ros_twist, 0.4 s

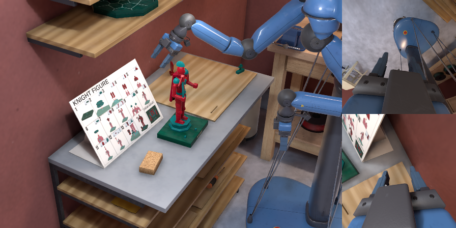R 726 -44 1068, 55 23 -80, 73 -60 32, 59. L 133 216 875, -7 0 -100, 0 -100 0, 59. Base. Camera 300 1938 2170, 15 -81 -57, -98 -19 1

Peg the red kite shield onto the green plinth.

right_twist: {linear: {x: -0.018, y: -0.220, z: -0.098}, angular: {x: 0.26, y: 0.12, z: -0.31}}
right_gripper: {position: 0.059}
left_twist: {linear: {x: 0.000, y: 0.000, z: 0.000}, angular: {x: 0.00, y: 0.00, z: 0.00}}
left_gripper: {position: 0.059}
cmd_vel: {linear: {x: 0.000, y: 0.000}, angular: {z: 0.000}}
